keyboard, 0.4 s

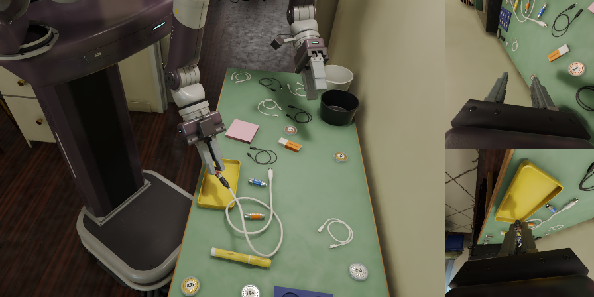R -15 590 549, 34 77 -55, 86 -2 51, 13. L 239 507 738, 12 53 -84, -11 85 52, 48. Base. Camera 660, 0 69 72, 100 0 0

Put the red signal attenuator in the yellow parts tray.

R> a1 f13 x13
